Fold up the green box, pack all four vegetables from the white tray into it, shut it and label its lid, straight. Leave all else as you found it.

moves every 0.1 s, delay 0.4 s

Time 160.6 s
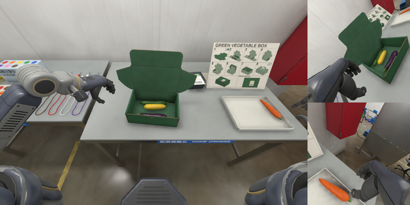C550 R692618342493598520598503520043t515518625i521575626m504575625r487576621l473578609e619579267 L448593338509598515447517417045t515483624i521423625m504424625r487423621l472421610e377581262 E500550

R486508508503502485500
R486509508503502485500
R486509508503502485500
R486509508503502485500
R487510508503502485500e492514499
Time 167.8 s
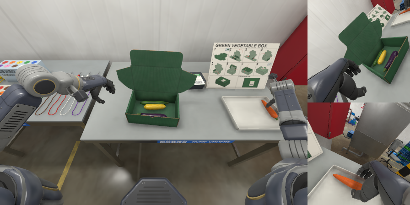C550 R677634353516597519599486491045t515517625i521577626m504577626r487577622l472580609e611591272 L448593338509598515447517417045t515483624i521423625m504424625r487423621l472421610e377581262 E500550

Rm500501500
hold
Rt500502500i500497500m500499500r500499500l500498500
Rt500506500i500492500m500495500r500494500l500494500
Ri500492499l500494500
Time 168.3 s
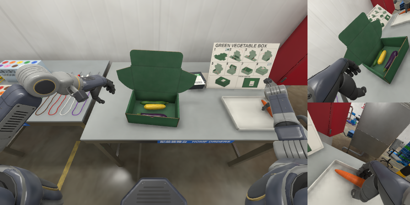C550 R677640353516597519599486491045t515517625i521577626m504577626r487577622l472580609e609593273 L448593338509598515447517417045t515483624i521423625m504424625r487423621l472421610e377581262 E500550

Rt500505500i500492499m500495500r500494500l500494500
Rt500505500i500493500m500495500r500494500l500494500
Rt500505500i500495500m500495500r500494500l500494500
Rt500505500i500494500m500495500r500494500l500495500
Rt500506500i500494500m500495500r500494500l500495500
Rt500501500i500499500m500495500r500499499l500495500
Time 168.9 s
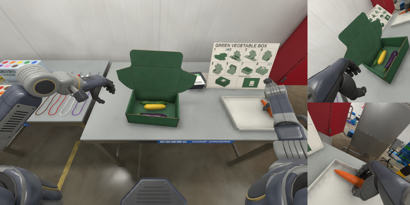C550 R677641353515597519599486491031t515523625i521567625m504571625r487570622l472573609e609593273 L448593338509598515447517417045t515483624i521423625m504424625r487423621l472421610e377581262 E500550

Rt500501499m500495500r500500499l500495500
Rt500504499i500498499m500499500r500498499l500495500
Rt500511498i500493499m500499499r500499500l500495500
Rt501516496i500491497m500498498
Rt501519495i499489497m500496498r500498499l500499500
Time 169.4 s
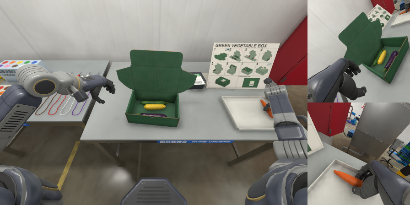C550 R677640353515597519599486491023t515525625i521563626m504564626r487565622l472564609e609593273 L448593338509598515447517417045t515483624i521423625m504424625r487423621l472421610e377581262 E500550

hold
R500496499l501499500
R500490499
R500479499
R499469499
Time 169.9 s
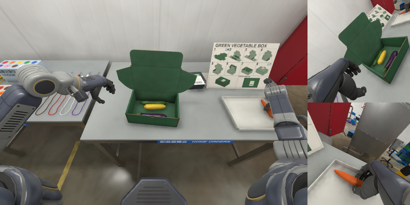C550 R677640353515597519599486491021t515527625i521562626m504563625r487564621l472560609e609593273 L448593338509598515447517417045t515483624i521423625m504424625r487423621l472421610e377581262 E500550

R499472499
R499486499
hold
hold
R499495499
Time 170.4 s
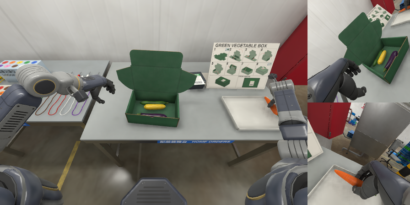C550 R677631353516597519599486491020t515527625i521562626m504563625r487564621l473559609e611591272 L448593338509598515447517417045t515483624i521423625m504424625r487423621l472421610e377581262 E500550

R495477499501499506500
R488461498502497511500e509483499
R471467496501492508500e508496488
R454483494501488503500e503515479
R447493493501487500500e498523478
R446494493501486499500e496521481
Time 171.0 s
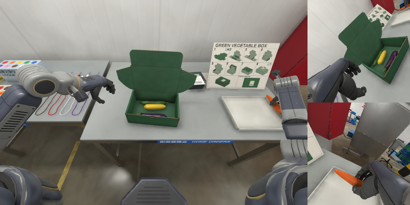C550 R676626353512597520599490491020t515527625i521562626m504563625r487564621l473559609e612589272 L448593338509599515447517417045t515483624i521423625m504424625r487423621l472421610e377581262 E500550

R445495494501486499500e495518484
R445495494501486499500t499518495r501499500l499499500e494516487
R446495494501486499500e494514490
R446494494501486499500e494512493
R446495494501486499500l501498499e494511495
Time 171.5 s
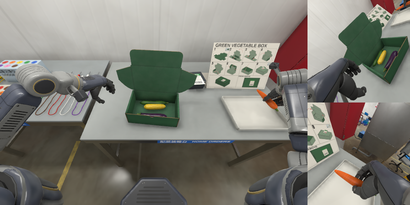C550 R653615351502597523599496512020t515527625i521562626m504563625r487564621l473559609e613595262 L448593338509598515447517417045t515483624i521423625m504424625r487423621l472421610e377581262 E500550

R446495494501486499500e493509498
R446494494500486499500e494508500
R446494494500486499500e494506503
R446495494501486500500e495505505
R446495494501487500500e495504508
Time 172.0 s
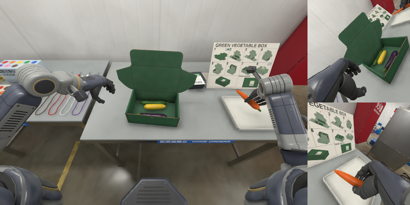C550 R627612349498597525594493534020t515527625i521562626m504563625r488564621l471559609e610602256 L448593338509598515447517417045t515483624i521423625m504424625r487423621l472421610e377581262 E500550

R447495495501487499500e494502512
R446495497501486499500e494500515
R447498500501486499500e493500519
R447500503501486499500e491499522
R447501505501486499500e490498524
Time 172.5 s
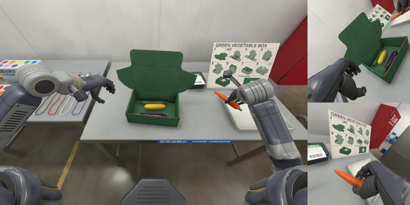C550 R597610346494597525581490557020t515527625i521561626m504563625r488564621l472558609e607606258 L448593339509598515447517417045t515483624i521423625m504424625r487423621l472421610e377581262 E500550

R447501506501486499500e488497526
R448502507501486499500e487496527
R448502507501486499500e485495527
R447501506501486500500e483495527
R447501506502486500500e481495526
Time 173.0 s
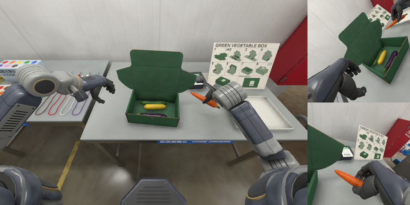C550 R567609347490596525563487576020t515527625i521561626m504563625r488564621l472558609e603606269 L448593339509598515447517417045t515483624i521423625m504424625r487423621l472421610e377581262 E500550

R448502506502486499500e479494526
R448502506501487499500e478493525
R448502506501486499500e476492524
R450504507502487499500e477494521
R461514511505490499500e483501510
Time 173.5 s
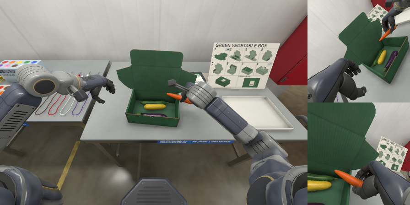C550 R538610351485596523541484590020t515527625i521561626m504563625r488564621l472558609e594603284 L448593338509598515447517417045t515483624i521423625m504424625r487423621l472421610e377581262 E500550

R474525514508493499500e491509498
R489531513509496499500m500498499l501499500e498515489
R499532510508499500500e502517485
R503529505505500500500e503514486
R503523501e501510489
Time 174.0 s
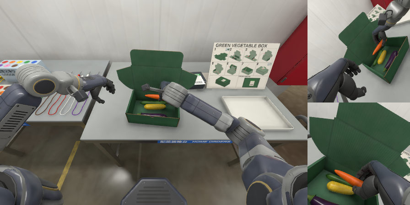C550 R508614357483596523515479597020t515527625i521561626m504563625r488564621l472558609e583600296 L448593338509598515447517417045t515483624i521423625m504424625r487423621l472421610e377581262 E500550

R502512499e500505494
R501504499
hold
hold
hold
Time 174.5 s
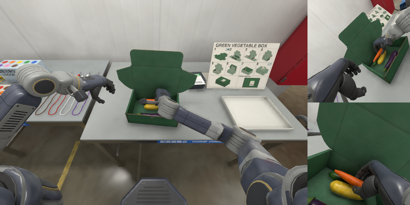C550 R505630362483593533511469594021t515527625i521561626m504563625r488564621l472559609e582607290 L448593338509598515447517417045t515483624i521423625m504424625r487423621l472421610e377581262 E500550

hold
R502499499
R502498499
hold
R501499499
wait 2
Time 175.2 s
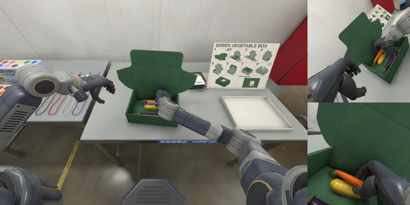C550 R505631362483593533511469594021t515527625i521561626m504563625r488564621l472559609e582608289 L448593338509598515447517417045t515483624i521423625m504424625r487423621l472421610e377581262 E500550

Rt500509498i500495498m500499500l501499500 L508486512502496499500
R501497499t500501500i500499500m500499500r500499500l500500501 L515472526503492499500
R501484499t500499500i500502500m500502500r500502500l500502500 L519467531503491499500
R502469497t500498500i500503500m500503500r500503500 L519467531503491499500
R504460489500499500500t500497500i500504500m500505500r500505500l500504499e505485512 L518467530504491499500e514471536
R509457483500496499500t500498500i500507500l500508500e511482509 L518467529504491498500e516471533
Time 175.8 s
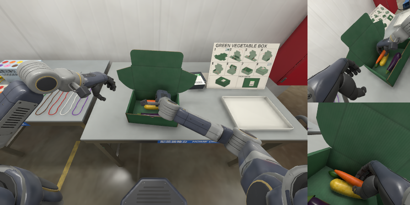C550 R505631362483593533511469594021t515527625i521562626m504564625r488564621l472559609e583608289 L450589343509598517451519415045t515483624i521423625m504424625r487423621l472421610e378580265 E500550

R525465483499491497500t500500499i500505499m500501500l500509500e527485495 L518468529504491498500e519472531
R541476485498486495500i500502499l500507500e541487479 L518468530504491499500
R549482486498484495500t500501500e547486468 L519468530504491499500
R550483486498483494500t500501500i500499500 L518469528504492499500
R549484487497483494500m500501500 L511481516503495499500
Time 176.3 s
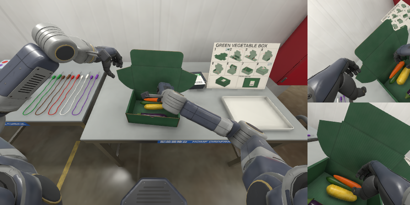C550 R508613357483593532507469595030t515523625i521568626m504568625r488569622l472566609e585602293 L460571360509597524466525409045t515483624i521423625m504424625r487423621l472421610e385564285 E500550

R547484487497483494500 L503494504
R547483487498483494500
R547483487498483494500e525479466
R547484487497482494500
R544485487497483495500 L500499499
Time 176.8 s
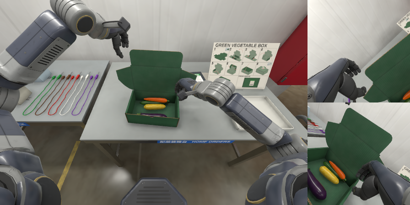C550 R534604349485596522475474593029t515525624i521568625m504568625r488569622l472571609e607594276 L467558373507595530479530407045t515483624i521423625m504424625r487423621l472421610e395551298 E500550

R527490491499490497500
hold
R499500499
hold
hold
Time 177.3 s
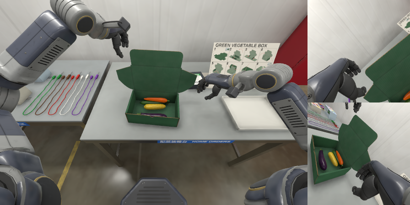C550 R559595342489598515446482582029t515525624i521568625m504569625r488569622l472571609e619584258 L467558373507595530479531407045t515483624i521423625m504424625r487423621l472421610e396551298 E500550

hold
R499500498
R498500498
hold
hold
hold
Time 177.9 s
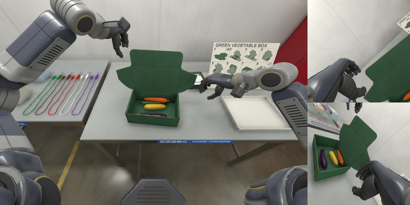C550 R560595342490598515445482582029t515525624i521568625m504569625r488569622l472571609e620584257 L467558373507595530479531407045t515483624i521423625m504424625r487423621l472421610e396551298 E500550

B496502498
B486508492
B473517484
B462524478
R496496494 B457527475
B459525476
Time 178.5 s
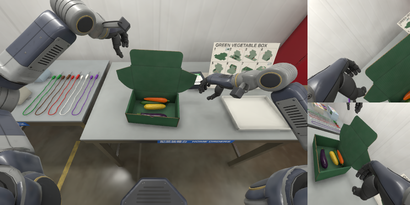C550 R560595342490598514445482582029t515525624i521568625m504569625r488569622l472571609e619584256 L467558373507595530479531407045t515483624i521423625m504424625r487423621l472421610e395551298 E500550

B466520480
B479513488
hold
R502502503499499500500
hold
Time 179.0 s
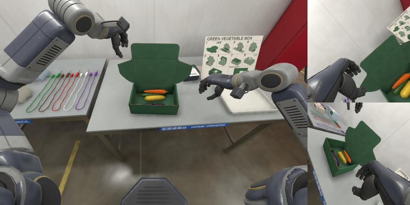C550 R560594342490598515445482581029t515525624i521568625m504569625r488569622l472571609e620584258 L467557373507595531479531407045t515483624i521423625m504424625r487423621l472421610e396551299 E500550

hold
hold
hold
hold
hold
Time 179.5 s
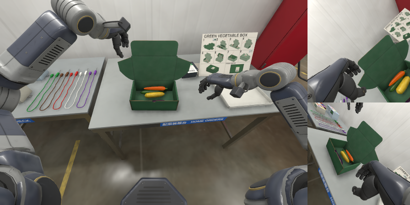C550 R560596342490599514444483581029t515525624i521568625m504569625r488569622l472571609e619584257 L467558374507595530479530407045t515483624i521423625m504424625r487423621l472421610e396551297 E500550

hold
hold
Rt501501500i500502500
Rt520505500i501511501m500508502r499502501
Rt542528490i503542495m500527505r499516502l498507500
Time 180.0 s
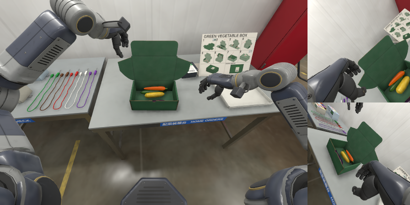C550 R560595342490599514444483581029t515525624i521568625m504569625r488569622l472571609e620584257 L467558373507595530479531407045t515483624i521423625m504424625r487423621l472421610e396551298 E500550

Rt548547474i505563479m500555497r497538499l494520498
Rt529559459i505557472m501566481r496563482l490538488
Rt501553459i502528482m501547479r496557474l491540479
Rt489534473i501510492m501523484l495528480
Rt487516488i500505495m500510491r499511490l498513488
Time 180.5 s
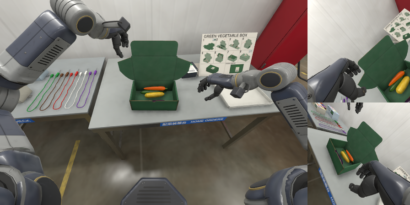C550 R560595342490599514444483581035t537532624i522585626m504580628r487574623l472572609e620584257 L467558373507595530479531407045t515483624i521423625m504424625r487423621l472421610e396551298 E500550

Rt492505498m500508493r500503497l499505495
Rm500506494l499503498 Le503504503
Rr500501499 Le508520509
Re500499501 Le515532514
Rl500501499 Le519536515
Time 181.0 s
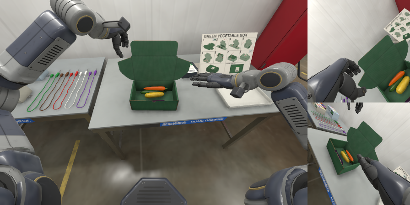C550 R560595342490599514444483581027t560602574i526641600m504648608r482643599l461620588e620584257 L467558373507595530479531407045t515483624i521423625m504424625r487423621l472421610e396551298 E500550

Rl500501498 Le522533514
L500499499e525532513
Le527529512
Rl500501499 Le526524510
L499500499
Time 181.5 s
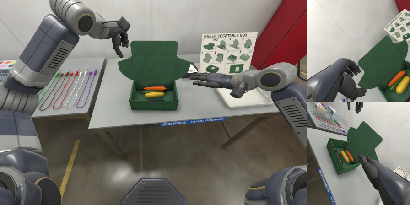C550 R560595342490599514444483581030t556604575i526643597m504653602r482645598l460623585e620584257 L467558373507595530479531407045t515483624i521423625m504424625r487423621l472421610e401562303 E500550

Rl500502498
Rl500501498
hold
hold
R482511499502502503500l500501499 L509496510499498500500t500493500i500506500m500507500r500506500l500505500
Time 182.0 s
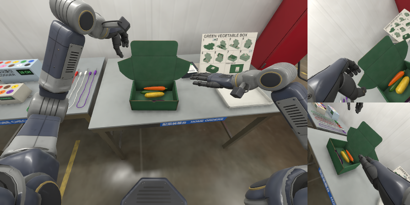C550 R560595342490599514444483581030t556604575i526643597m504654602r482645598l460623586e620584257 L467558373507595530479531407045t515483624i521423625m504424625r487423621l472421610e413576308 E500550

R465524499504504506500 L518492522499495500500t500498500i500503500m500502500l500506500
R459528499505504508500l499502498 L522491526499495500500t501489498i500505499m500503499r500506500l500506500
R458527499505504508500l499502498 L522491526499495500500t500498500i500502500m500504500r500502500l500501500
R458527499505504508500 L521491525499494501500t500497500i500503500m500505500r500504500l500504500
R459527498505504508500e475535497 L521491525499494500500t500499501i500503501m500504500r500504500l500504500
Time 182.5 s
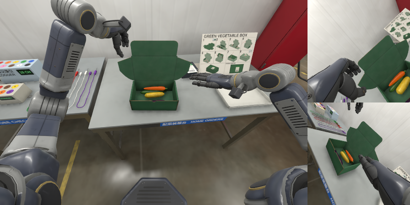C550 R557597342489598515446481582030t556604575i526643597m504654602r482645597l461622587e619586257 L469557375507595529480530407042t515482624i521425625m504425626r487424621l472422610e415574309 E500550

R462529498505504507500l500499500e472535492 L522491525499495500500t500497500i500504500m500504500r500504500l500504500
R467532499505504506500l500499501e470535487 L521491525499495500500t500496500i500504500
R479536499e475527482 L521491525499495500500t501488497i500506498m500504499
R492536499501501501500e484517481 L520492523499495500500t500498500i500502500m500501500
R498523499e493507488 L513495514500497500500t500494498i500503499m500502499
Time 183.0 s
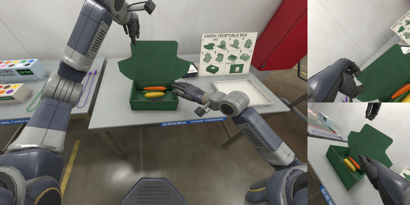C550 R534613343476594525456466583030t556604575i526643597m504654602r482645597l460624584e608605256 L481553390503596527490527404029t515475624i521430625m504432625r487432621l472430610e429562316 E500550

Re499502497 Lt499505501i500499501m500499500
L498499499t499504501
hold
hold
hold
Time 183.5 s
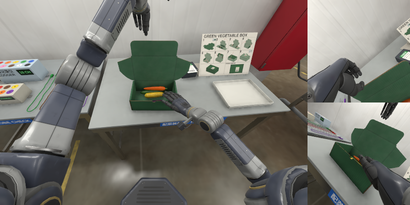C550 R523630343471591530461460583030t556604575i526643597m504654602r482645597l460623585e596618248 L492549402501597524498524403017t516468623i521436625m504436625r487434621l472431610e446551317 E500550

hold
R501499500
hold
hold
hold
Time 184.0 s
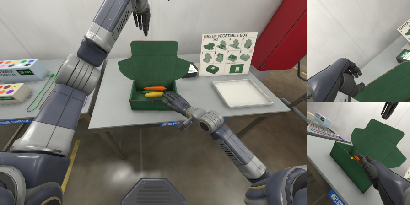C550 R524630343471591530461460583030t556604575i526643597m504654602r482645597l460623585e597618248 L492549402501597524498524403022t515472624i521435625m504435625r487434621l472431610e446551317 E500550

R499503499 L499506498
R499506498 L499515497501500500500
R499509498 L498523498
R499511499 L499527498
R500512499 L499529498
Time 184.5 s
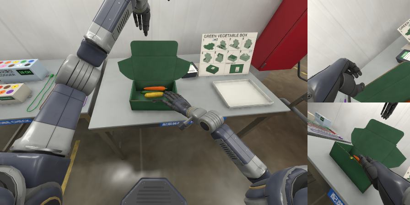C550 R524630343471591530461460583030t556604575i526643597m504654602r482645597l460623585e597617248 L492549402501597524498524403022t515472624i521435625m504435625r487434621l472431610e446551317 E500550

R500512499 L499529498
R500510499 L499529498
R499508499 L499527498
R500506499 L500517498
Rl500497503
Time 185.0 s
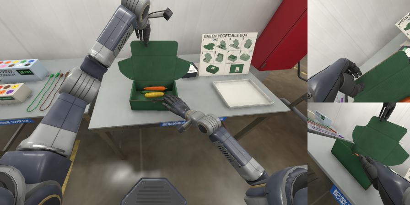C550 R524636343471591530461460583030t556604575i526643597m504654602r482645597l460623585e596618246 L491563402501597525498525403022t515472624i521435625m504435625r487434621l472431610e442561318 E500550

Rl500497504
Ri501500500l500496504
hold
Rl500496505
Rl499497504 L499501488502500500500t500499500m500499500r500504500l501505500e491506498
R500503499 L499504468507500500500t501490498i500505499m500502500e478521493
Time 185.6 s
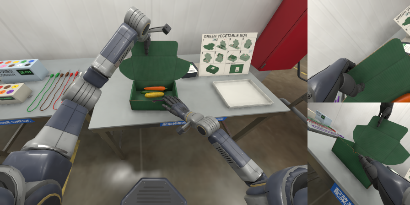C550 R524638343472591532461459582030t556604575i526644597m504654602r482645597l460625582e595619245 L491573401501597525498525403022t515472624i521435625m504435625r487434621l472431610e440569317 E500550

Rl499496505 L499508455511500500500t500496500i500504500m500504500e473531489
Rl499495506 L499513453511500500500t501488497i500506498m500503499l500502499
L499518455511499500500t502478492i500512496m500506498r500503500l500502499
Rl499495506 L499522457512499500500t503476489i500514495m500506498
Rl499495506 L499526459513500500500t502487494i500510497r500503500e482536477
Rl499495505 L499531462514500500500t501495498i499508498r500504500e483537472
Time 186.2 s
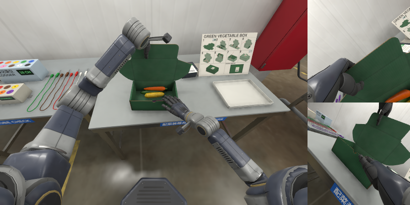C550 R524638343472591532461459582030t556604575i527644596m504654602r482645597l460624583e595619245 L491574390501594535498535406013t515466623i521438625m504436625r487438621l473436610e432577314 E500550

Rl499494506 L500535466514500500500t499503502i499503500m500500501r500501500l500499500e485539467
L500539471513500500500t499507502i500500501m500498501e487538463
L500530481513500500500t499507502i500499500m500497501e489530468
L500502498516500501500t500504502i500501500m500500501r500501500l500499500e493512485
L501478512518500501500t500507502i500497501m500499501r500497500
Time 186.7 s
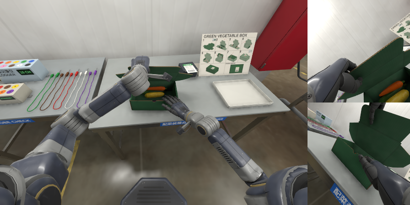C550 R524637343472590532460459582030t556604575i527644597m504654602r482645597l460624585e595619245 L490586369501582558499558418000t516455620i521442624m504441624r487441622l473438609e422597303 E500550

L501469521518500500500
L501471525519500500500r501497500
L500476527520500500500e498491507
Rl499497504 L499482527520500500500e499492507
L500488526519500500500r500501500l500500501e502494506
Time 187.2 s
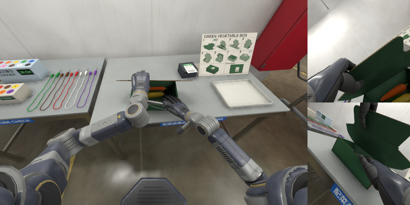C550 R524638343472591532460459582030t556604575i527644597m504654602r482645597l460622586e596619245 L491591363501561579499579439009t515464624i521440625m504439625r487440622l473436609e417608291 E500550

Rl499496504 L500493525519500499500t499497500i500501500e505496507
L500498525520500499500t500495499i500501499l500502500e507495509
L499501524520500500500t500493499i500502499
L499503523519500499500t500492499
L500503517512500499500l500503500
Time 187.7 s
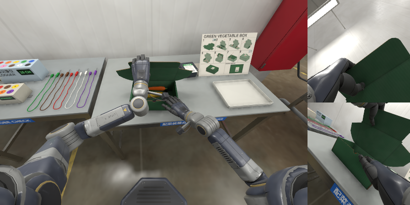C550 R524638343472590532460459582030t556604575i527644597m504654602r482645597l460624584e595619245 L491578378502530595499595470019t515472625i521438626m504438625r488438622l472435609e417604295 E500550

L499500505498499499500t500493499
L499497495487499499500t500493498
Rl500496504 L499495491483500499500t500493498
L499493490482500499500l501502500
L499487486483500499500t500493498
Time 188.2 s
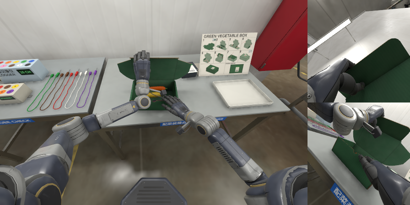C550 R524638343472591532460459582030t556604575i527644597m504654602r482645597l460623585e596619245 L491576390503499600499600501016t515470625i521439625m504438625r488439622l472435609e421601300 E500550

L499480479483500499500i500499500e497492504
Ri499500500l499497503 L499472474483500500500e499483511
L500468472484500501500e503480515
Rl498497503 L502468471489500501500t500499500l500499500e506480516
L502474475494500500500t500504501e505483513
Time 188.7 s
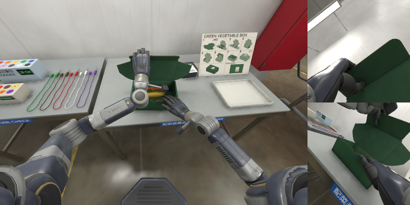C550 R524638343472591532460459582030t556604575i527644597m504654602r482645597l461622586e596619245 L491574385502529596500596471015t515469625i521439625m504438625r488439622l473437609e419602298 E500550

L500486486t500505501e503492506
hold
Rl499497504
L500500500
Lt502500500i500498501
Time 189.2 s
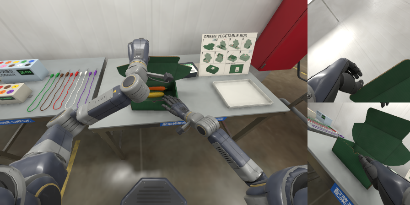C550 R524638343472591532460459582030t556604575i527644596m504654602r482645597l460622585e595619245 L491559371502551586499586449010t515463623i521438625m504438625r488439622l473437609e420593305 E500550

Lt522493499i501484502m500490503r499496501l499499500
Lt543474488i503449495m499467505r498479504l497493500
Lt546456472i505431479m500438496r496451499l492474497
Lt526447459i505440470m500426478r496435485l487453486
Lt498452460m501449477r497445476l489456481
Lt488470475i501489489l495470480
